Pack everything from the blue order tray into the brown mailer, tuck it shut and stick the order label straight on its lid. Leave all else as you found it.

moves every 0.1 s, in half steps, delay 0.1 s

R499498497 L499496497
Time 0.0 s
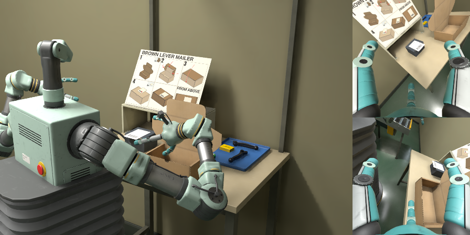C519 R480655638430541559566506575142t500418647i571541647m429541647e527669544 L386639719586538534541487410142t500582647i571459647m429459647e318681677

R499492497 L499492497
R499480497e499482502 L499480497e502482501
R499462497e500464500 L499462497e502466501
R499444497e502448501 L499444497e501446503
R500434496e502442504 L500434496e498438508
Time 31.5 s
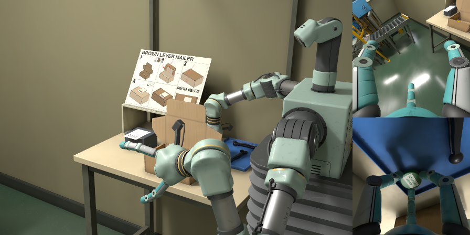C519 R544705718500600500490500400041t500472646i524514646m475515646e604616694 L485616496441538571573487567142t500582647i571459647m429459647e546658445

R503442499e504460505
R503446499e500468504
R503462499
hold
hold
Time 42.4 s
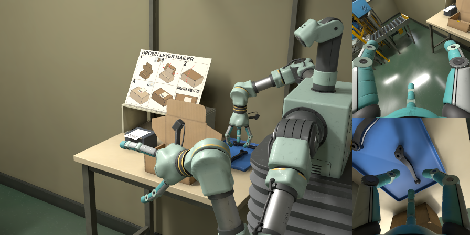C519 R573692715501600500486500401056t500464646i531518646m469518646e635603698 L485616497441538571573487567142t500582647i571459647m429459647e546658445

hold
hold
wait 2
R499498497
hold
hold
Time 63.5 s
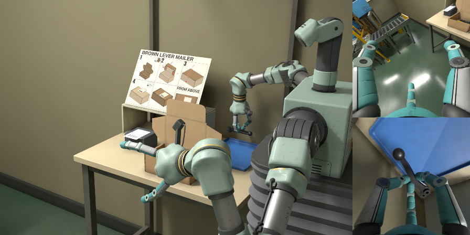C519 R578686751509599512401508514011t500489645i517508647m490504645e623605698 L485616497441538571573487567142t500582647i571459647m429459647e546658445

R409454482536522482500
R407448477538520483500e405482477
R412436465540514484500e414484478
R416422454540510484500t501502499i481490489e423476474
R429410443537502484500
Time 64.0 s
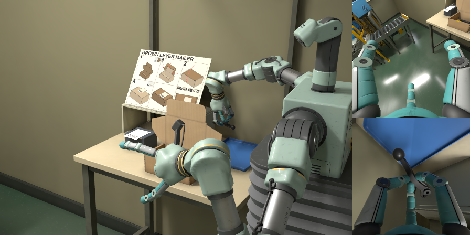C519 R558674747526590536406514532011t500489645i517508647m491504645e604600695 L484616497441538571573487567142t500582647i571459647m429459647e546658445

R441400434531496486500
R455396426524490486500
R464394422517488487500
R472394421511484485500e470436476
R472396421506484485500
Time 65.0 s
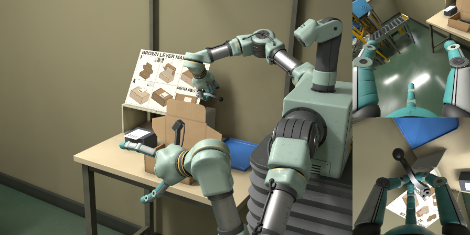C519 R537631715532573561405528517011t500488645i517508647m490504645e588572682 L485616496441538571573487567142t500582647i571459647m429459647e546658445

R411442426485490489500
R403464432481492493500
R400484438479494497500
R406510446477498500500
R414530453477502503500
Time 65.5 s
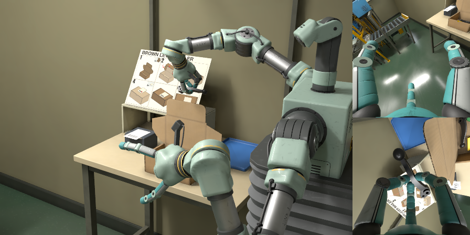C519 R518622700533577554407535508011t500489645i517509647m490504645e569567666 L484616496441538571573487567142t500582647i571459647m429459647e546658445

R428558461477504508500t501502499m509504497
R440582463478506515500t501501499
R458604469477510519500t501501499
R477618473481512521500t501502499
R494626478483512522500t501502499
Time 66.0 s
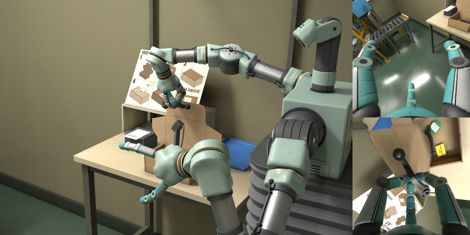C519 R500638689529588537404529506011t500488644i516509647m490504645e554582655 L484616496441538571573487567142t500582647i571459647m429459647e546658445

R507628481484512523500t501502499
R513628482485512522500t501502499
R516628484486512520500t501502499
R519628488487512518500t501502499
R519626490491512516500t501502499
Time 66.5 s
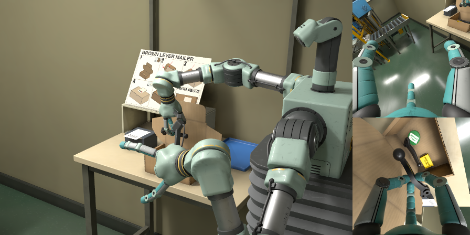C519 R501668685517595524402515512011t500488644i516509647m490504645e560597667 L485616496441538571573487567142t500582647i571459647m429459647e546658445

R515620495494508510500t501502499
R509612496t501502499
R504600500t501502499
R503586499t501502499
R504564500t501502499
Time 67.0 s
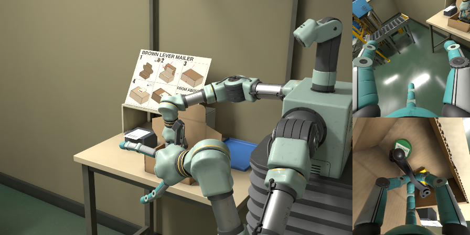C519 R503693684513597520402510516011t500488644i516509647m490504645e563614669 L484616496441538571573487567142t500582647i571459647m429459647e546658445

R504542500t501501499
R504520500t501501499
Rt501502499
Rt501502500
Rt501502500
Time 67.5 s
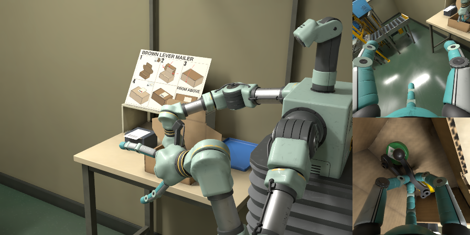C519 R503701684513597520402510516012t500488644i516508647m490504645e562621667 L484616496441538571573487567142t500582647i571459647m429459647e546658445

Rt501502499
Rt501501499i486492493m507503498 Lt500496500i496502500m504502500
Ri495497498m502501499 Lt500488500i489506500m511506500
R502496501t500499500i501500500m499500500 Lt500488500i490506500m510506500
Rt500498500i502501500m498502500 Lt500490500i491506500m509506500
R503494499t500496500i502502499m497503500 Lt500494500i491506500m509506500
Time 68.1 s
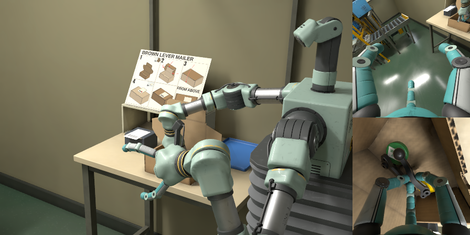C519 R502701684513597520402510516014t500487644i518509647m489504645e562621667 L484616496441538571573487567124t500570647i561465647m439465647e546658445

R504494500t500495500i503502499m496503500 Lt500495500i490506500m510506500
R504490500t500492501i505504500m491506501 Lt500495500i490505500m510505500
R504472500t500492502i503502501m492506502 Lt500494500i490505500m510505500
R504448500 Lt500493500i490505500m510505500
R504416500500498500500t500497501m497503501 Lt500492500i490506500m510506500
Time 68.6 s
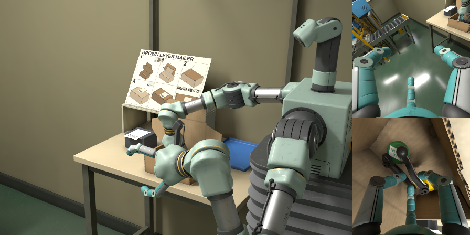C519 R502698684513597520402510516031t500478646i522512647m480510646e562620667 L484616496441538571573487567097t500561647i547473647m453473647e546658445

R504396500500494500500i499500499 Lt500491500i490506500m510506500
R507394495502482497500t500499500 Lt500491500i490506500m510506500
R512408491504468493500 Lt500491500i489506500m511506500
R516434484507458488500 Lt500490500i489506500m511506500
R519454483506456485500 Lt500488500i489507500m511507500
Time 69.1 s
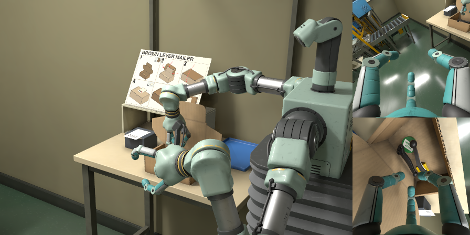C519 R503678683512596524401512503033t500475646i521512646m478512647e565606672 L484616496441538571573487567065t500548647i532481647m468481647e546658445

R518474480505456484500 Lt500488500i489506500m511506500
R518482480505456484500 Lt500487500i495503500m505503500
R516488479506456485500 Lt500487499i496503499m504503499
R516488479506456485500 Lt500493499
R512488479507456488500 Lt500494498i490506496m510506496
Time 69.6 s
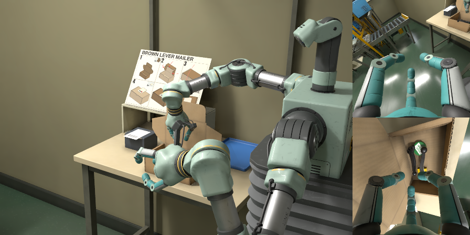C519 R507673679513594533407523471033t500475646i521512646m478512647e566599673 L484616496441538571573487567035t500528647i521488647m479488647e546658445

R511488481507456488500 Lt500497500i499500500m501500500
R508490482509456489500 Lt500497501
R507490483509456489500 Lt500497501
R507490483511456488500 Lt500494497i491505496m509505496
R508490486511456488500 Lt500499500i501500500m499500500
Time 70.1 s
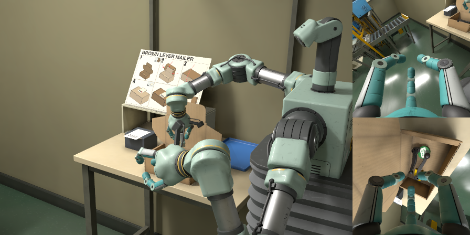C519 R508671675509590543425534444033t500475646i521512646m478512647e565594672 L484616496441538571573487567029t500523647i519489646m481489646e546658445

R507492483511456488500 Li502499501m498499501
R508492482512456486500
R509494477514456487500
R509494473516456488500
R508496463515456490500
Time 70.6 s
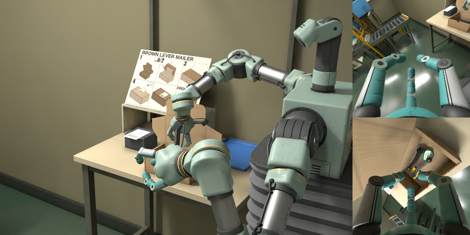C519 R509670671501585553451547427033t500475646i521512646m478512647e564590670 L484616496441538571573487567029t500523647i519489647m481489647e546658445

R508496454516458493500
R509498445516458493500
R509496441517458494500
R509492445516464493500
R510490455514472492500
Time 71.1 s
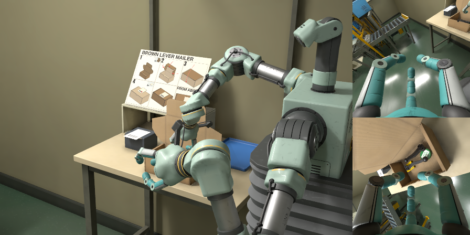C519 R510669660487578562479559422033t500475646i521512646m478512647e561585665 L484616496441538571573487567029t500523647i519489647m481489647e546658445

R509492473508484493500
R505494487504492498500
hold
R503498502
hold
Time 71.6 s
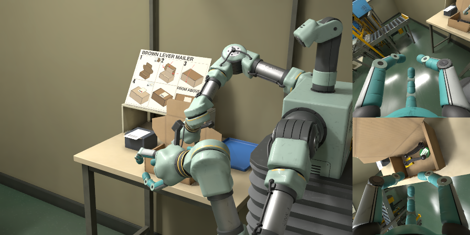C519 R510668655483575564489563423033t500475646i521512646m478512647e558583661 L484616496441538571573487567029t500523647i519489647m481489647e546658445

hold
hold
L504496500
R503498502 L506494501
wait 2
L504496500
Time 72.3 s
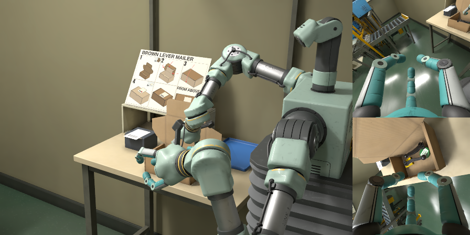C519 R510668655483575564489563423033t500475646i521512646m478512647e558583661 L485616496441538571573487567029t500523647i519489647m481489647e546658445

hold
R504498500
hold
B501503496
B502508491
B504513485
B506517481
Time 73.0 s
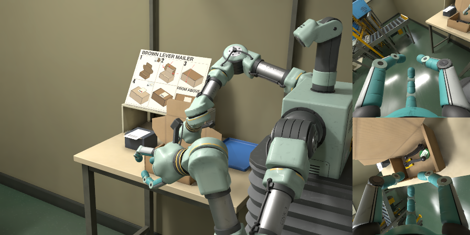C519 R511668656483575564488563423033t500475646i521512646m478512647e558583661 L484616497442538572574487567029t500523647i519489647m481489647e544658444

B507521475
B508526470
B510530465
B512534460
B513538455
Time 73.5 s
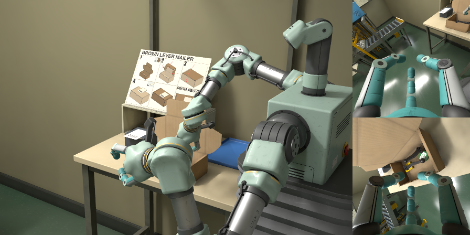C519 R512668656491575565480563425033t500475646i521512646m478512647e560583657 L467616501450538578580487558029t500523647i519489647m481489647e524658443

B515542451
B516545447
B517548443
B518551439
B520554436
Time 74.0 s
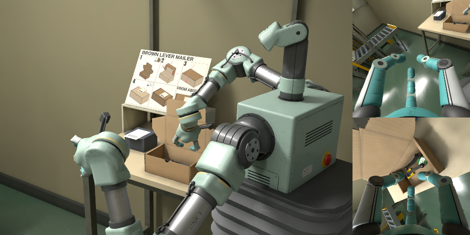C519 R514668658503575566466563430033t500475646i521512646m478512647e561583650 L441616514466538586590487542029t500523647i519489647m481489647e488657446

B521557433
B522559430
B523561428
B524562426
B524563424
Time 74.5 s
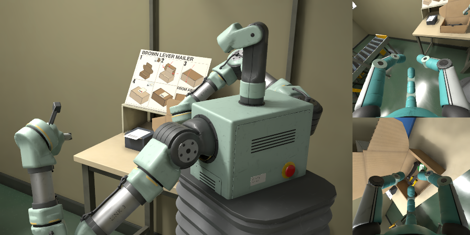C519 R518668659520575563450563441033t500475646i521512646m478512647e561583640 L411616538488538592597487518029t500523647i519489647m481489647e440657460

B525564423
B525566422
B525566422
B525566422
B525566422
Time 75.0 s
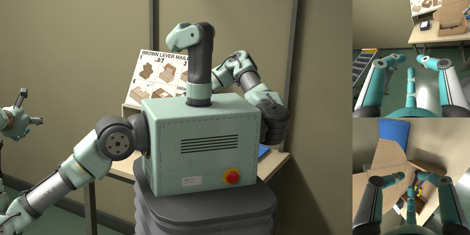C519 R522668659536575555435563457033t500475646i521512646m478512647e559583628 L386616573514538591599487490029t500523647i519489647m481489647e392657489

B525565422
B525564423
B524563425
B523562426
B522560428
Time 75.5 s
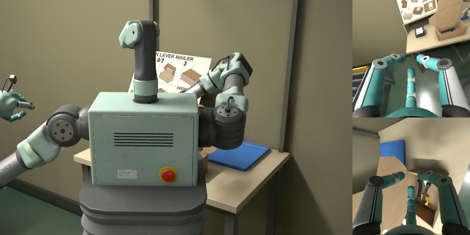C519 R526668658550575543426563477033t500475646i521512646m478512647e553583619 L371616613539538584592487463029t500523647i519489647m481489647e354657531

B522558431
B521556434
B519553437
B518550440
B517547444
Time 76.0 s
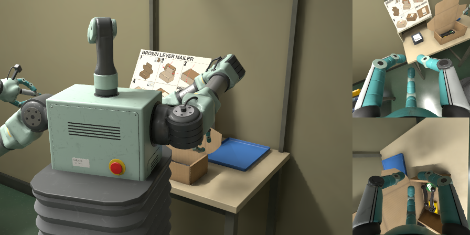C519 R529668656559575530423563495033t500475646i521512646m478512647e546583611 L368616650558538572581487442029t500523647i519489647m481489647e332657576

B516544448
B514541453
B513537457
B511533461
B510529466
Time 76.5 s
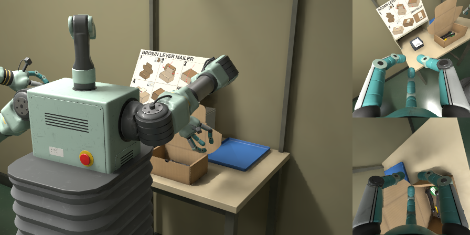C519 R531668655563575519423563509033t500475646i521512646m478512647e539583607 L372616677570538561569487429029t500523647i519489647m481489647e322657611

B508525472
B506520477
B505515482
B504511487
B502506492
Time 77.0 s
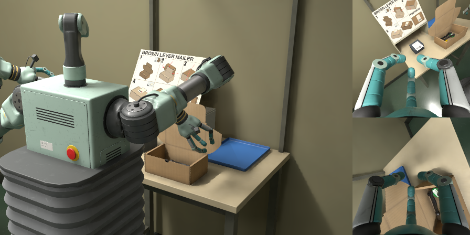C519 R532668654565575513424563516033t500475646i521512646m478512647e536583606 L375616690575538554562487423029t500523647i519489647m481489647e320657631

hold
hold
hold
hold
hold
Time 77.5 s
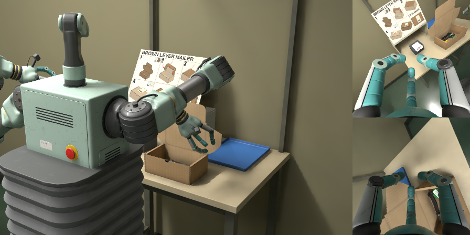C519 R533668653565575512424563517033t500475646i521512646m478512647e535583605 L376616691575538554562487422029t500523647i519489647m481489647e320657634

hold
hold
L505498496498502499500
L510498494497504498500
L516502496495506497500
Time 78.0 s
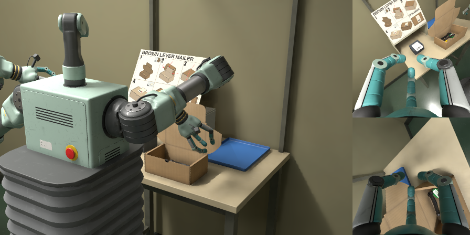C519 R532668654565575512424563517033t500475646i521512646m478512647e535583605 L376616691576538553562487422029t500523647i519489647m481489647e320658634

L522504499491508495500
L526508499490512494500
L533508498486516492500
L539510497484518491500
L545510494483520490500
